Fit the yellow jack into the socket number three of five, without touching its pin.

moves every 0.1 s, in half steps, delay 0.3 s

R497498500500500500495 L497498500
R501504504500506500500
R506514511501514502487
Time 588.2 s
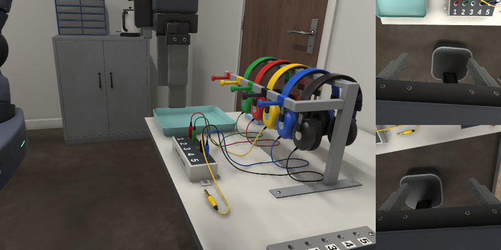C520 R499523354500600500521500402110e427438337 L476510459500600500521500402110e398440465

R510524520502522503500
R513532525504528505478
R517538530504532505500
R518540531505536506490
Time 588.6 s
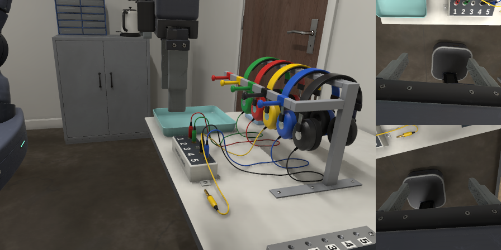C520 R500525356499600501514501401106e428439338 L475510459500600500521500402110e398440465

R518540534505538506500
R517542532504538505491
R518540531504536505500
R518542531505536506491
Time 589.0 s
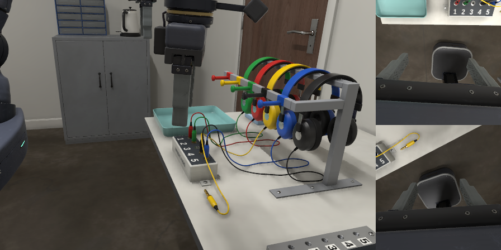C520 R504533362495600504489504401078e435443345 L475510459500600500521500402110e398440465

R519542533505536506500
R518540534504536505491
R517538532504536505500
R517540532504536505490
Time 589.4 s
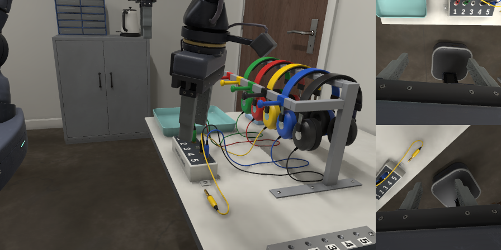C520 R508543370492599508462505408060e443448351 L475510459500600500521500402110e398440465

R518542531504536505500
R519542533505538506492
R518542531505538506500
R515544531504536505493
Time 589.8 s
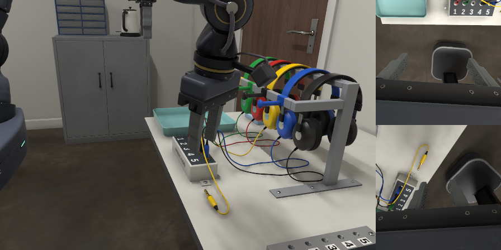C520 R512552377490599513438504422041e449454357 L475510459500600500521500402110e398440465

R516548528504536505500
R515552526505536504500
R510560520505536504500
R506568511504532505500
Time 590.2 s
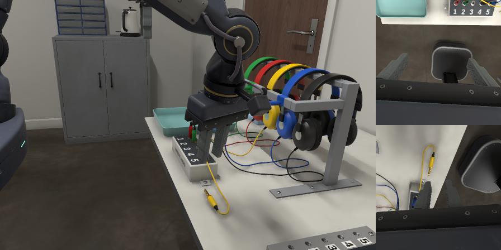C520 R516562384490598518418503442026e455462362 L475510459500600500521500402110e398440465

R502562503502524503500
R500546500502518503500
R497526500501510502500
R497508500502504499500
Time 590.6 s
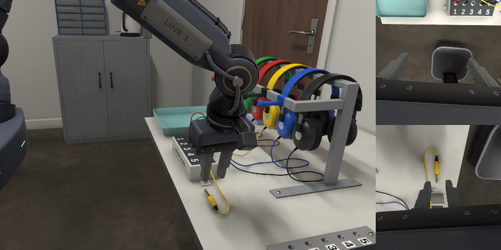C520 R519575387491597523407500464026e461470365 L475510459500600500521500402110e398440465

R497500500
hold
hold
hold
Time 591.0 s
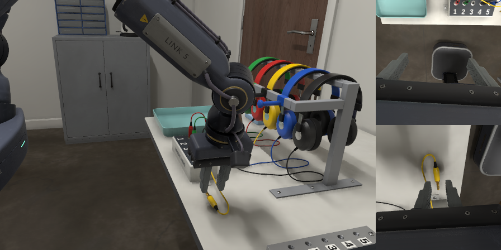C520 R519580388492597525404500471026e463474366 L475510459500600500521500402110e398440465

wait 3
R500512500e504514509
R500526500
R500530500
R500526500
R499522498
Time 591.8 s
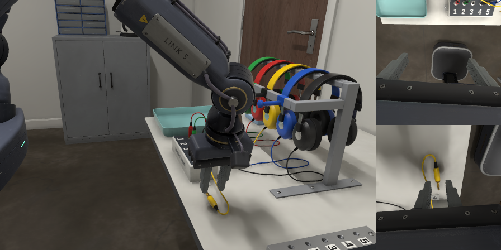C520 R519581388493597525404500471026e463474366 L475510459500600500521500402110e398440465

R499518498
hold
hold
R499498498500500500474
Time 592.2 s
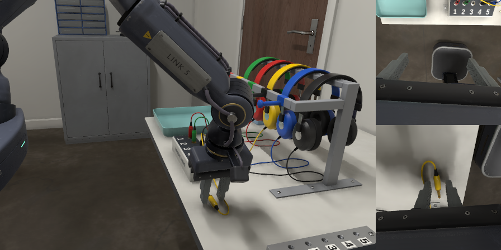C520 R519588388492597525404500471026e465478367 L475510459500600500521500402110e398440465

hold
hold
hold
hold
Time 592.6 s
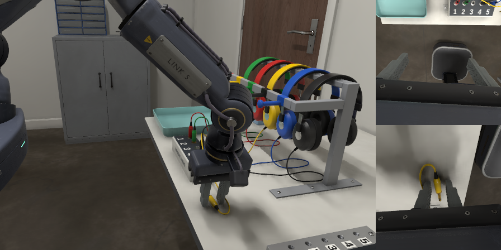C520 R519589388492597525404500471026e466479367 L475510459500600500521500402110e398440465

hold
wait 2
R492476499498496494500
R485452496494490489500
R480434500492486483500
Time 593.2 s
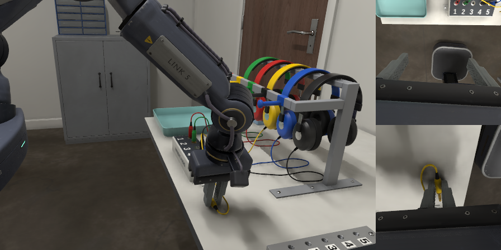C520 R519589388492597525404500471011e466479367 L475510459500600500521500402110e398440465

R478430504492482479500
R480440510491480477500
R482454519488478474500
R485468526487478472500
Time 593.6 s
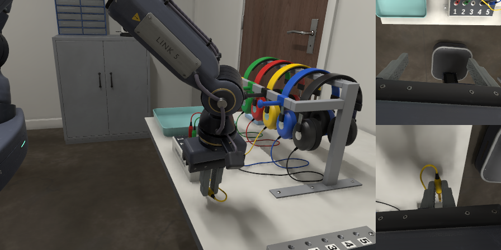C520 R517580388498598522407506464011e460470368 L475510459500600500521500402110e398440465

R486476528487478472500
R487482530488478474500
R488484531489478471500
R488486531489478471500
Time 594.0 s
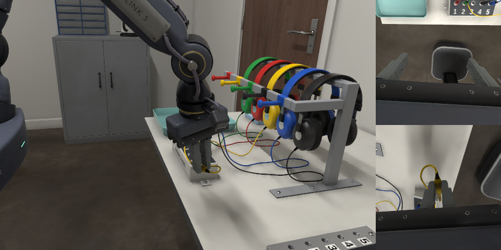C520 R513570391515598515416520449011e448459372 L475510459500600500521500402110e398441465

R487486532487478472500
R488486531488478474500
R489486533490478473500
R489486533489478471500
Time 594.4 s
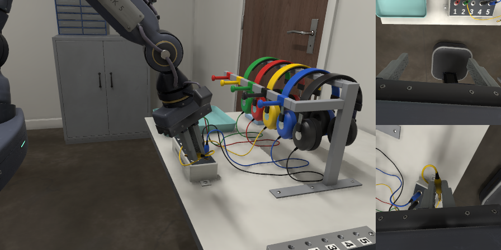C520 R510567398533594510432531434011e438455379 L475510459500600500521500402110e398441465

R487486532487476472500
R488486531488478474500
R488486531490478473500
R488488531489478471500
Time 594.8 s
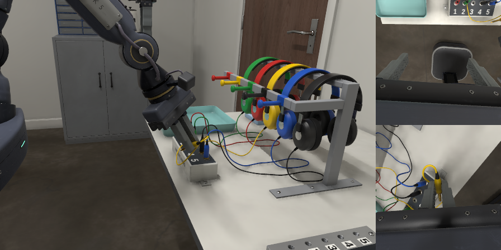C520 R508564406550586509451537421011e428455388 L475510459500600500521500402110e398441465

R488486531489476471500
R488486531489478471500
R488486531489478471500
R488486531489478471500
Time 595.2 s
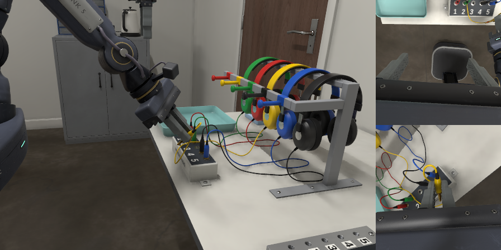C520 R506561413565575512474537411011e416458397 L475510459500600500521500402110e398441465

R490486530490478473500
R491488532488478474500
R493488530487476472500
R497492530489476471500
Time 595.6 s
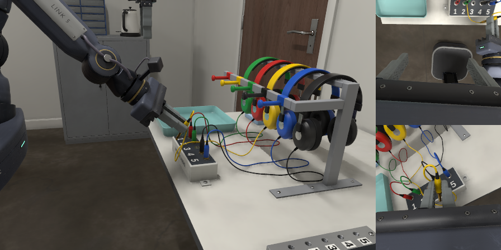C520 R503559420577561518497532405011e405465406 L475510459500600500521500402110e398441465

R501496529490478473500
R510502527490478473500
R521508524489478471500
R532516516491480474500e531562525
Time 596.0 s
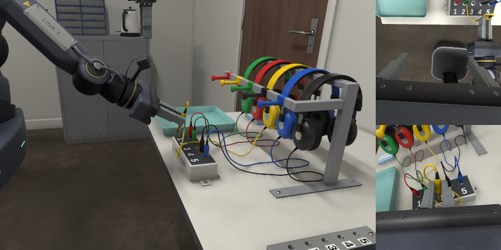C520 R502556427584546527519521404011e396475413 L475510459500600500521500402110e398441465

R537522513492482479500e549550516
R532520506494486485500e543540511
R521514504496490488500e526534508
R510506503
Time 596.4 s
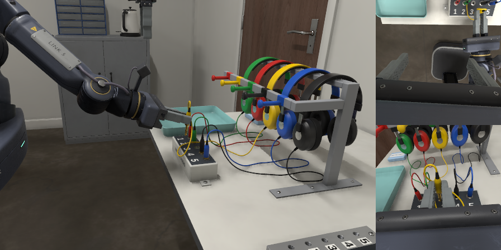C520 R507559433587532538538507408011e397489420 L475510459500600500521500402110e398440465

hold
R499498498500500500500
hold
hold
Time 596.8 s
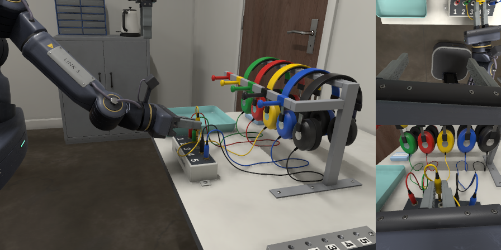C520 R512562435586525544545501411011e403496421 L475510459500600500521500402110e398440465

hold
R500506497
R500512497
R500516497
R499516498499500498500
R499514498
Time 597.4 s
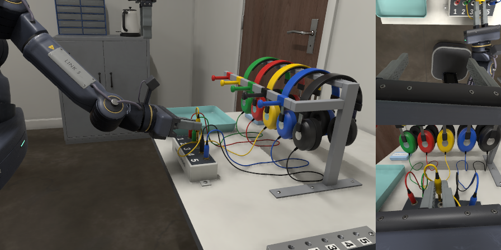C520 R512563435586525544545500411011e403497421 L475510459500600500521500402110e398440465

R499512498
R499514498
R499512498
R499506498
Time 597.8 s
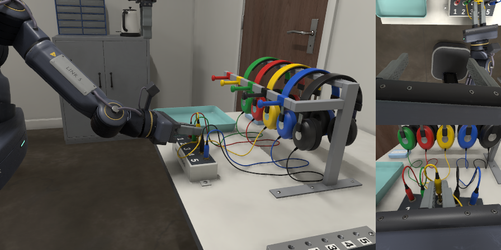C520 R512567435587525543545500411011e404500422 L475510459500600500521500402110e398440465

hold
hold
R499506498
R499512498
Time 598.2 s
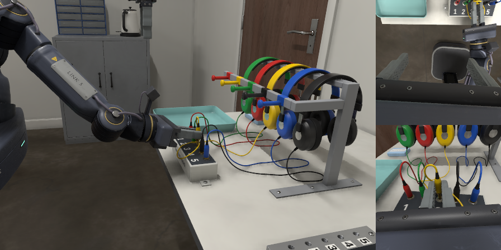C520 R512569435587525543545500411011e404502422 L475510459500600500521500402110e398440465

R499516498
R499520498
R499520498
R499524498
R499528498e520504497
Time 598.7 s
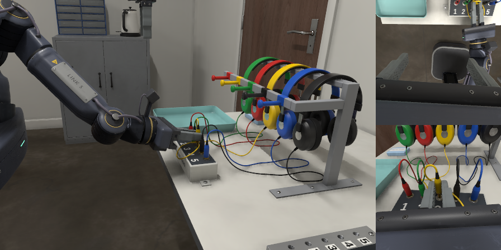C520 R512571435587525543545500411011e404504423 L475510459500600500521500402110e398440465

R499530498e526496495
hold
hold
R496506498
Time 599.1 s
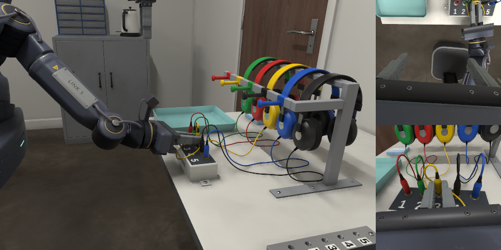C520 R513573435587523543545500411011e406506423 L475510459500600500521500402110e398440465

R496502498
R496498498
R496494498 L498498497
hold
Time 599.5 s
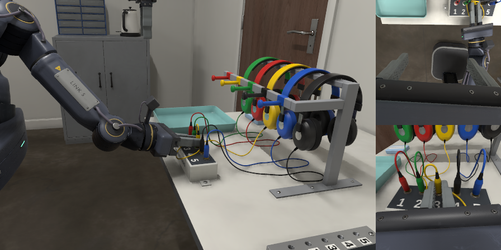C520 R513574435587524543545500411011e407506422 L476510459500600500521500402110e398441465

hold
R496496498
R496496498500500500511
hold
hold
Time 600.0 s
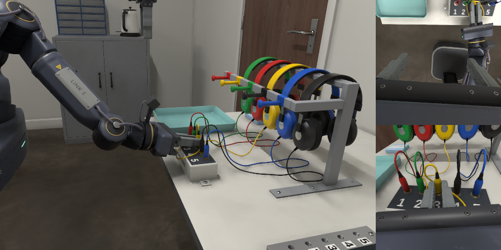C520 R513574435587525543545500411011e407505422 L476510459500600500521500402110e398441465

hold
R498500497
R486496491
R470490483
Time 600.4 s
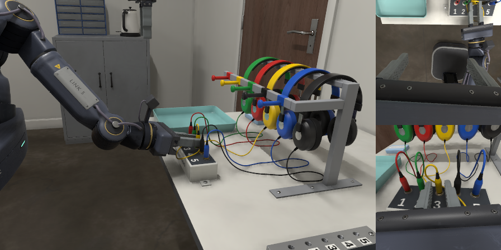C520 R512574435587525543545500411022e407504422 L475510459500600500521500402110e398440465

R459484478
R455482476500500500518
R452468476e477454492
R451456474500500500536e478438487
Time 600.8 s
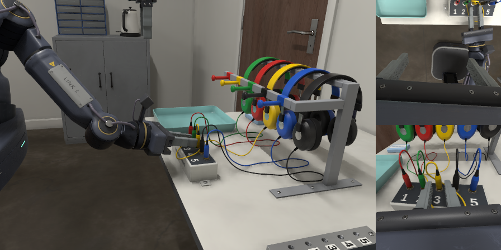C520 R508573432587525543545500411022e405503422 L475510459500600500521500402110e398441465

R458450477
R464454482500500500530
R475464486
R483476490
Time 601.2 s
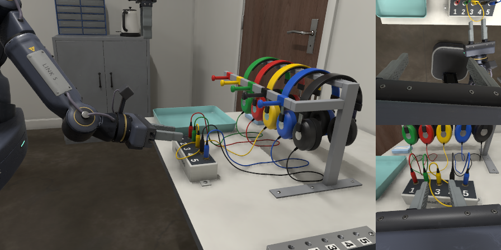C520 R498565427587525543545500411043e399494421 L475510459500600500521500402110e398440465

R492486493
hold
hold
hold
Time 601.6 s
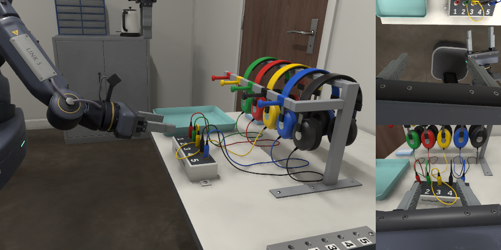C520 R493559425586525543545500411066e394486418 L475510459500600500521500402110e398440465

hold
hold
hold
hold
